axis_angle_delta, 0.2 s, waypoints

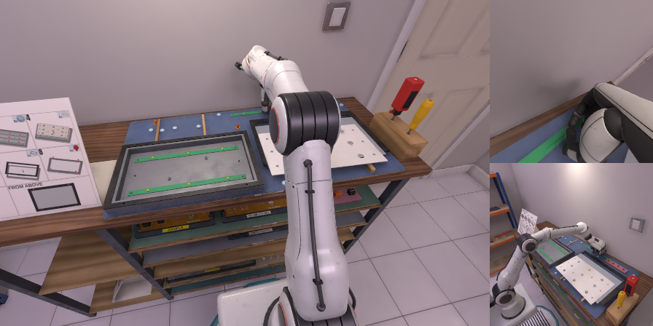R 808 -139 10, 7 3 -100, 50 -87 1, 0, tips 24 55 155, 26 76 157, 9 62 97, -14 58 86, -30 57 78. Base. Head -11 46. Camera 21 140 538, 68 -14 -72, -20 -98 0

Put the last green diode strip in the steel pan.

position: -0.4 2.4 -0.1; rotation: -0.01 0.04 1.00 1.5; gripper: 0.1; thumb: 0.1 0.3 -0.1; index: 0.0 -0.2 -0.1; middle: 0.0 0.0 0.0; ring: 0.0 0.0 0.0; little: 0.1 0.0 0.0
base: 0.0 0.0 0.0
